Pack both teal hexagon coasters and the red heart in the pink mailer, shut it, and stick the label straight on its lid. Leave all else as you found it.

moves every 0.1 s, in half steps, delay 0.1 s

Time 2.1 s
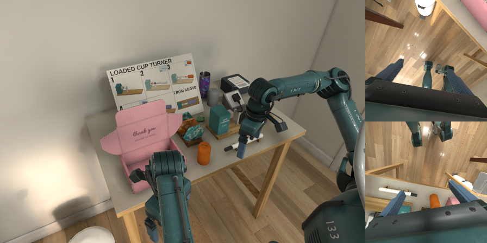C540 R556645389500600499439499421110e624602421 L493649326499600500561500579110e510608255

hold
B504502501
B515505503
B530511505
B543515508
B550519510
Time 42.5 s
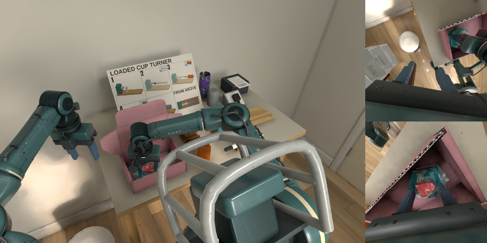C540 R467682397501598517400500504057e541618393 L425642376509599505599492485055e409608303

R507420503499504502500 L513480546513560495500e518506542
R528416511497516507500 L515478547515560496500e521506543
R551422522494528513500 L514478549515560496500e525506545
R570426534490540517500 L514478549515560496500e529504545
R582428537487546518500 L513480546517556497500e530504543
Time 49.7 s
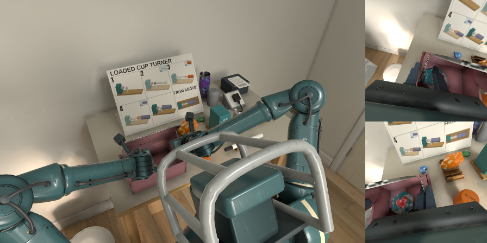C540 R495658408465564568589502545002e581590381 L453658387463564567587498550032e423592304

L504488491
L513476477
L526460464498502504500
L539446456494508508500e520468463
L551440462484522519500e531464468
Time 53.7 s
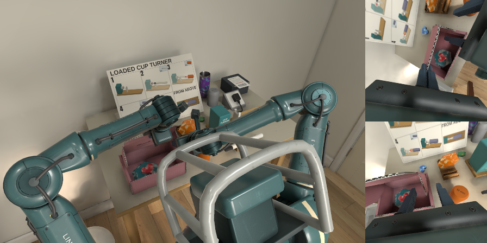C540 R500651403465566566589502545051e588591380 L474633392472582551538558428002e434591315

R549470564464498487500
R517474575458496486500
R479478572456494486500
R451484565458494486500
R428500548460494490500
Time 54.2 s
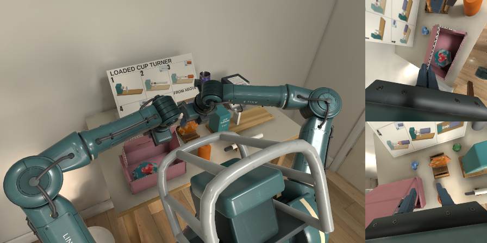C540 R505643419472589536588509547051e596599385 L474633392472582550538558428002e434591315

R414522523466496493500
R404540505472496493500
R399550494476496495500
R399554489477496493500
R399554489478496494500
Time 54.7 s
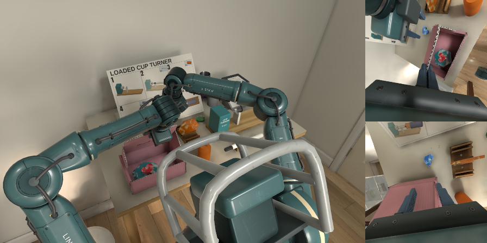C540 R480652423478597506586517547051e565605393 L474633392472582550538558428002e434591315

R409556487480498495500
R431560487484498497500
R460566485489498499500
R489570486e499522511
R504560487e520508514
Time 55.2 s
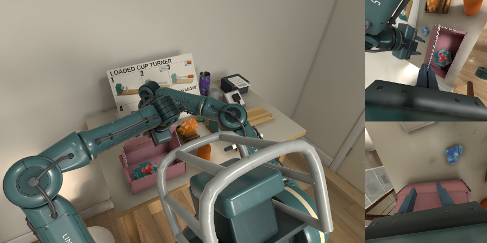C540 R462669419482598490586521547051e539619393 L474633392472582551538558428002e434591315

R510536485e521500512
R508516488
hold
R502502496
hold
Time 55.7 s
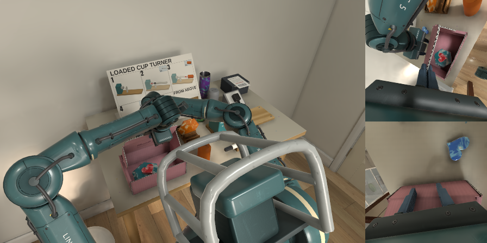C540 R463675416481598490586521547051e544620395 L475633392472582550538558428002e434590315

hold
L501504498512500503504
L503508493524500509500
L504512491531500515500
L504514491534498516500
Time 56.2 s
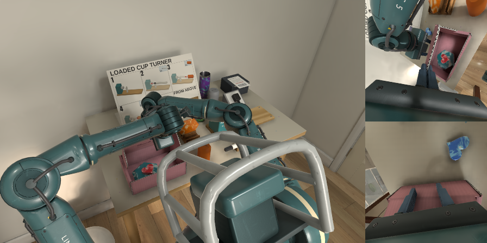C540 R463676416481598490586521546051e544619395 L475634391468574559534568435002e434589313

L503516493539498521500e525478485
L502518492542498524500
L501522494545498526500
L501524494545498526500
L500528496538498523500
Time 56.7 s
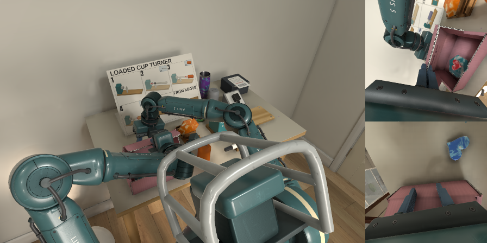C540 R463676416481598490586521546051e544620395 L477638388456537582518593467002e441584311

L499530497530498516500
L498532499514498509500
L496536503
L495542506e508510521
L491546509493500497504e508512521
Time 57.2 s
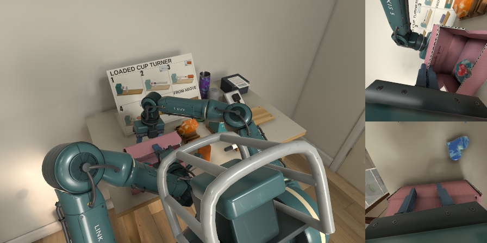C540 R463676416481598491586521546051e544620395 L478643387453514587507599488004e452585318

R500502500502498501500 L490548511490500497504e500516522
R500502500505498503500 L490550511488500497504e498520523
R499502502509498504500 L491550509489500495504
R499502502513498506500 L491550509488500497504
R498504504513498506500 L491546509488498497504
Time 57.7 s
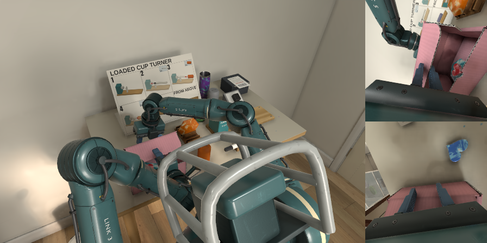C540 R463675417478597497586521547051e545618395 L478650387453512588507599490016e456587324

R499504502511498505500 L491540509488498497504
R500506500507498503500 L492530507488500497504
L492520507488500497504
hold
L493514505492498498504
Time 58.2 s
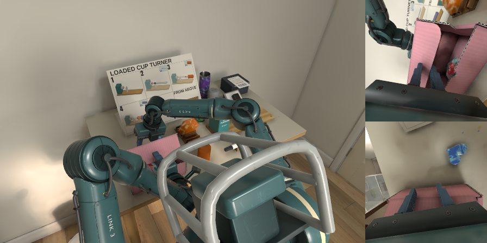C540 R463675417474596504585521549051e549616396 L477654388454514588507599488021e456590327

hold
R500504500
hold
hold
R500504500503498499500 L493516505488498497510
R499504502505498503500 L493524505486498493503
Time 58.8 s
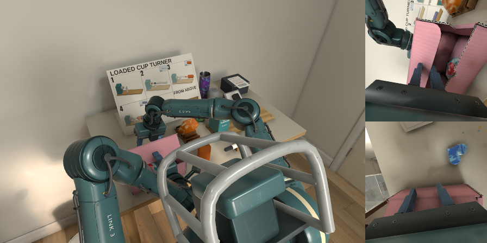C540 R463675417474596504585521549051e549616396 L477655388454515587507599487025e456590327

R499504502509498504500 L496520505486498493500
R499502502513500506500 L497520501484500492500
R496502503514500507500 L500518500477500487500
R496502503516500508500 L502518496472500484500
R496502505518500509500 L503516495468500483500e464498478
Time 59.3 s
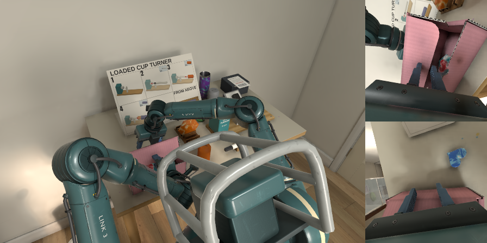C540 R462676418469594514583520552051e552613395 L477660388455533583516594471024e451591327

R497502505517500510500 L503516493468500484500
R497502505519500511500 L503516493468500483500
R497502505519500511500 L503518493470498484500
R497502505519500511500 L503520493476498486500
R497502507521500512500e503472484 L503522495481500489500
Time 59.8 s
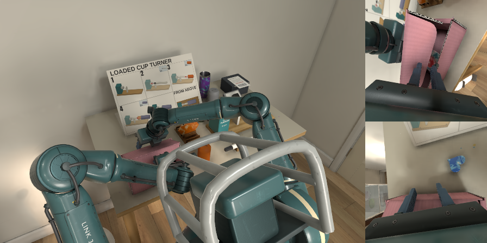C540 R462675419461588528582519555051e555609394 L478664385462560570529580447023e441592322

R497500505521500512500e502474483 L502522496488500492500
R498500504519498511500e506486492 L501520498493500497500
R498500504519500511500e507494499 L504514497
R499500506519500511500 L504506495498500499500
R498500504517500510500e504500500 L506500492
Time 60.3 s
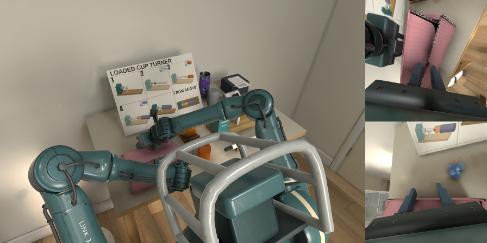C540 R461674420453577543580516558051e556604391 L479669383465568564532573440023e439594323

R498500504516500508500 L508496488
R499494502503500504500e509510509 L512490479
R499478502488500497500e512512512 L516490472
R504456497474502485500e512522517 L511494481
R509442486461504475500e498520513 L503498493
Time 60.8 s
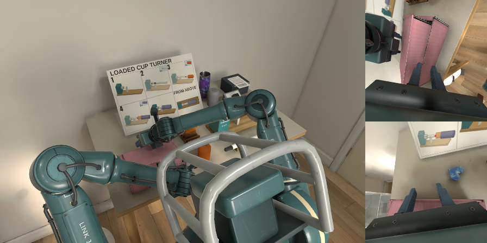C540 R461671420453577543580516558051e558605392 L482668378465568565532573440024e440592322

R522452459463504471500e488500497
R532470433472504471500e485480484
R540480421481506471500
R542486421485506471500
R538496430489506472500
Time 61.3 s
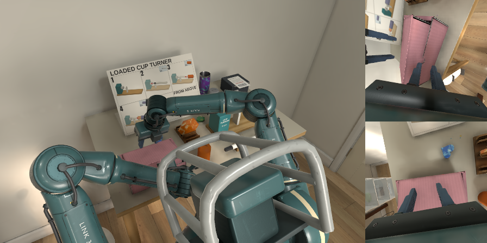C540 R469660405478595520586509550051e556604391 L482668378465568564532573440024e441592322

R531506444491506478500
R517522468495504487500
R507538490
R501544498
R499544502
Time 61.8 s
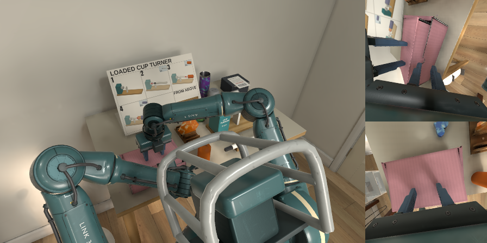C540 R475665395492598515588500548051e554602389 L482668378465568564532573440024e441592322

R499534502
R501524503
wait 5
L499500502
hold
hold
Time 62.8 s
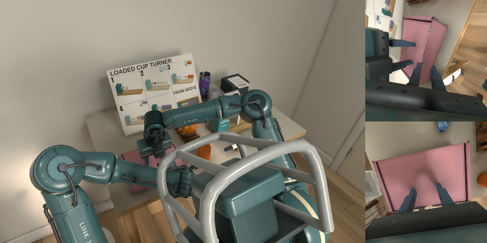C540 R474671395491598515588500548051e553604390 L482668378465568565532573440024e441592322

hold
R502482501500500500475 L483492494499494493500
R505458504 L461480484502486483500
R522444524505492498500 L434466471500476471500e419502428
R547446545512484497500 L414454461500466462500e398512398
R571456565518478495500 L403448458499460460500e396528384
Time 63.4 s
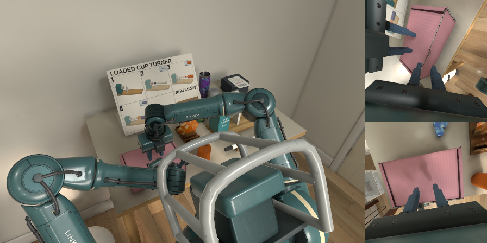C540 R477664397492598516587499550030e556602390 L474664374468572561547568444024e430592314

R583466577519472493500 L401448457499460460500e408540383
R588470584520470492500 L401448457498458462500e426546387
R592472586522470491500 L399448456496456463500e444550395
R591472583523472489500e582504495 L397448455496454463500e457550409
R591470583521472488500e579508493 L395446456493452463500e469546421
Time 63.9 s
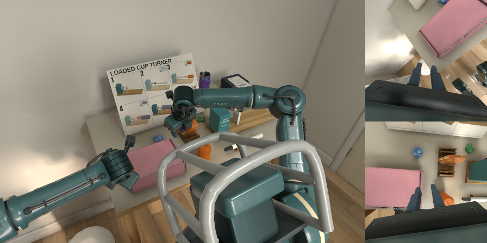C540 R499654418490594532571484569026e578602391 L448650363477583550585542470024e407603283

R589470583521472488500e574516493 L395446454492452465500e481538438
R591472583520474485500e571520492 L399446456491452469500e488530452
R589472583520474485500e564520491 L399446456490452471500e493520468
R586472579520474485500 L403448458491452473500e497510479
R568478561517480488500 L425460466492462480500e501502489
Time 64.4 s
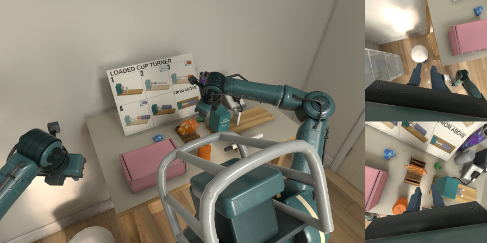C540 R523646441490588547549463579026e599606389 L420635350487592536599510509024e402613266

R545486541511488492500 L450474478493474488500
R521494521507494495500 L474486490
L490496497498496499500
R500498500
hold
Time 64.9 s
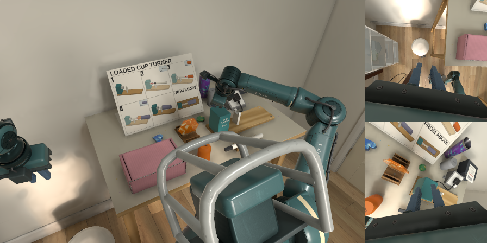C540 R534643451490583555537452580026e606609388 L408629345491595530596499529024e402614265

R500500500
B501497500
B502491500
B504485500
B505480500
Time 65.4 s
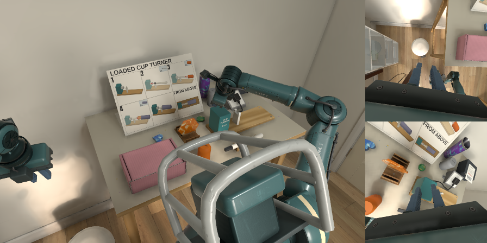C540 R535642451491583555537452579026e607609389 L409629346491595530596500529024e403614266

B506476500
B507472501
B508468501
B509466500
B509464500
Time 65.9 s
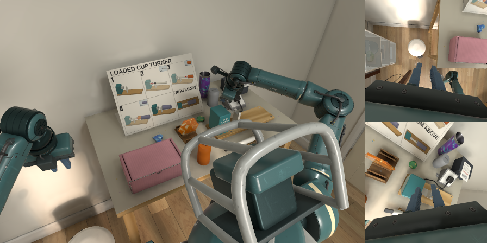C540 R545642461490583555537452580026e617609398 L420629355491595530596500529024e414614275

B509464500
B509466500
B508468500
B507470500
B507474500
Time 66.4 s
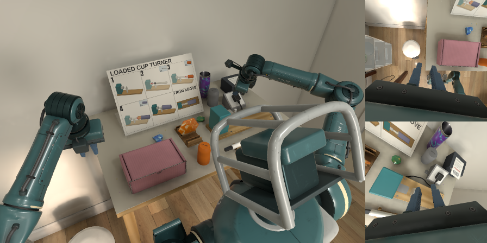C540 R560643474490583555537452580026e632609411 L434629368491595530596500529024e428614288

B506479500
B504484500
B502489500
hold
hold
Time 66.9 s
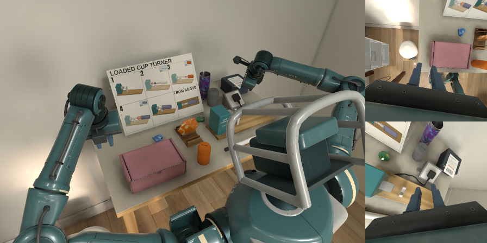C540 R569643481490583555537452580026e640609418 L443629376491595530596500529024e437614295

hold
hold
hold
R508508515505492498500
R520518532511480496500
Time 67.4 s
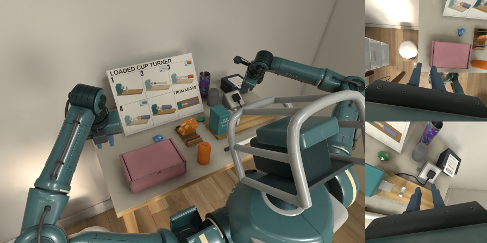C540 R569642481490583555537452580026e640609418 L443629375491595530596500529024e437614295

R537536558517466493500
R548546576524456487500
R552550585529454485500
R554550586534454485500
R554550586535454483500
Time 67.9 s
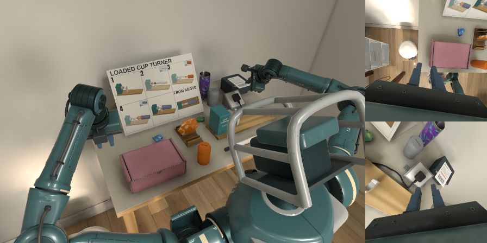C540 R578652498478573564507436576026e651621418 L443629376491595530596500529024e437614295

R551546582535458482500e525540494
R540536564529468485500e515526496
R527522542520480492500
R513510519511490496500
hold
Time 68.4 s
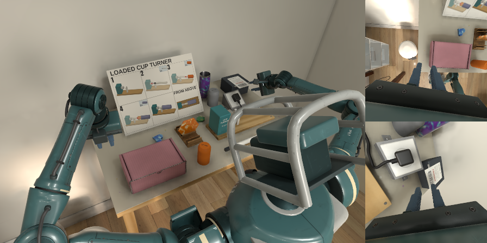C540 R590662516464558573476419553026e657630417 L443629376491595530596500529024e437614295

hold
R500498500
R499500502
R495508511
R488518521
R482530533
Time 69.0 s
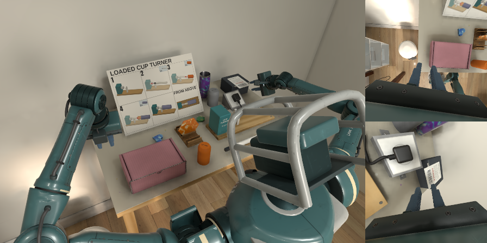C540 R590663518463557574475418551026e656631418 L443629375491595530596500529024e437614295

R477534542
R479526543
R482512538
R488502525
R492500516
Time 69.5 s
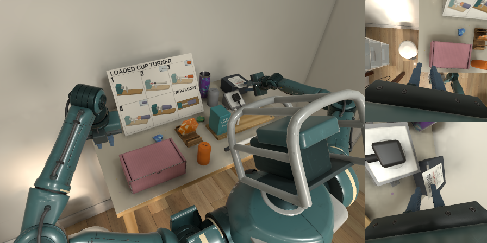C540 R585670528463557573475418551026e646632425 L443629376491595530596500529024e437614295

R496500509
hold
hold
hold
R501500498500500500474 L500500500500500500476
hold
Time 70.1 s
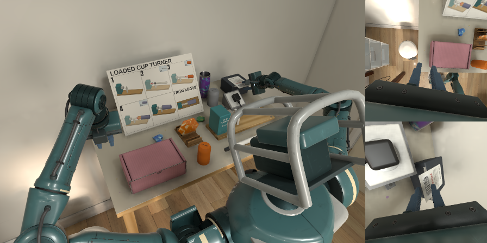C540 R584670531463557573475418551026e643632427 L443629375491595530596500529024e437614295

hold
hold
hold
hold
R500512500 L500504504498506499500
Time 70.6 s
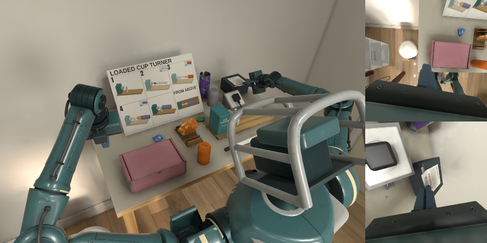C540 R584668531463556574476417550002e644631426 L443629375491595530596500529000e437614295

R499506502495500496500 L501512507499516497500
R499494502 L502522510500532496500
R498480504 L502532514498552495500
R498460504 L503538517499562493500
R497440505 L503540517503564493500
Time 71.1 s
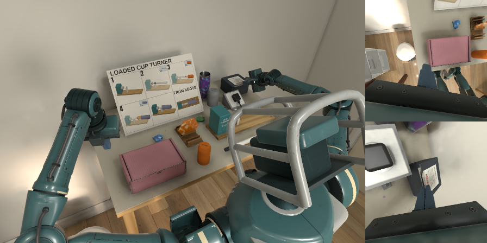C540 R584666531464557574475418551000e643631427 L443633377501596530600497506000e435617296

R497436507 L503540517507564490500e491522505
R496432509 L504540515509564491500e493518505
R497432507 L504540515513564491500e492520507
R493430505 L503540517515564492500
R480444486499496497500 L503538517518562491500
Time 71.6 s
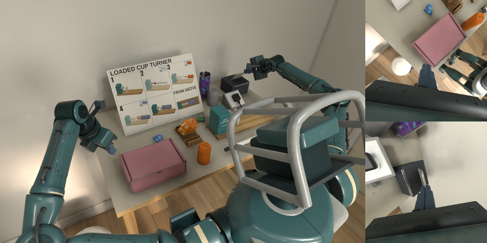C540 R583648533463557573474418551000e639625427 L444644382526593527584492447000e433623299

R455466454497490492500e502472486 L503538517520560490500
R435482427495484491500e510470483 L503534512520552492500
R426492414495482491500e511476485 L502524510516538494500
R424498408494480488500e506478487 L502512505511522496500
R421498405494478488500e498478490 L501504503
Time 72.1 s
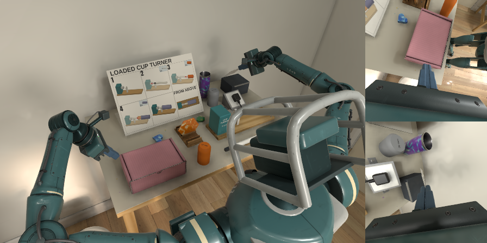C540 R570639519460562568464421550000e639618425 L445653386546586523548499412000e431628303

R418496403494478490500e493476492
R421496407494478490500
R422496407495478491500
R422496407495478491500
R422496407495478491500e470474497
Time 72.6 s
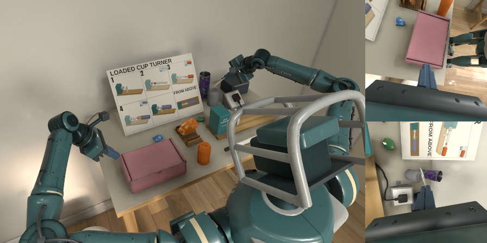C540 R549638493454569556447428544000e637612423 L445654386547585523544500410000e431628303

R422496407495478493500e466472497
R423496406495478493500e461474497
R420494404495476493500e456476499
R420494404496476494500e452476499
R421496405496476494500e448478497
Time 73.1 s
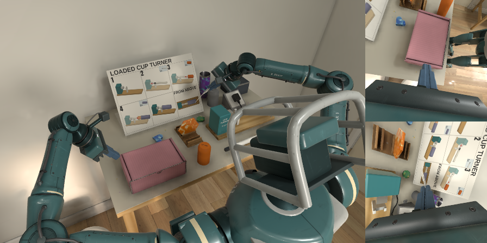C540 R527637467449575543433434534000e627605422 L445654386547585523545500410000e431629303

R423496406496476494500e444480496
R422496407496474494500e442482497
R421498407495472496500e437488497 L500500500
R419500406495466496500e432496498
R417502405494462495500e428504501
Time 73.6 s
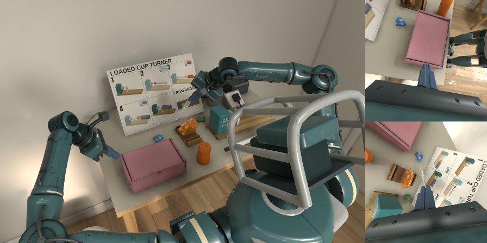C540 R506636441445579527423440519000e611600421 L445654386547585523545500410000e431629303

R418506407493458497500e423512503
R418508407493452497500e421522502
R418508407492450498500e417530502
R416508407490450502500e412536498
R416508407491448505500e409540490
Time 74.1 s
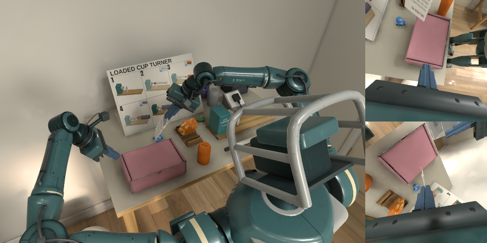C540 R484637416443582499418443489000e589604421 L445654386547585523545500410000e431629303

R428506419493456505500
R451504441494470504500
R474502467496482505500
R488500488498492504500
hold
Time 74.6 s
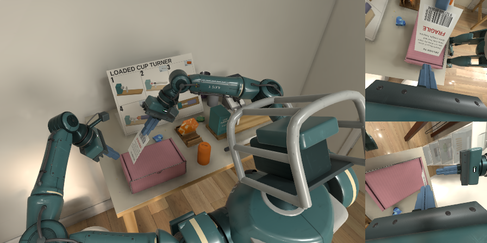C540 R468639397445579474428439466000e571612418 L445654386547585523545500410000e431629303

hold
hold
hold
hold
L499500497
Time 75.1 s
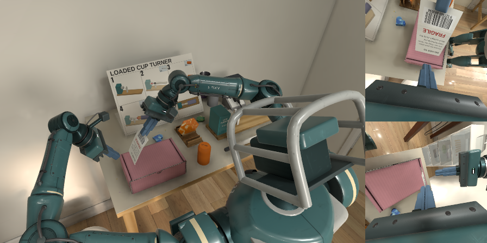C540 R467639397445579473429438466000e571613418 L445654386547585523545500410000e431629303

hold
hold
hold
R502510501
R501522503
R502538505
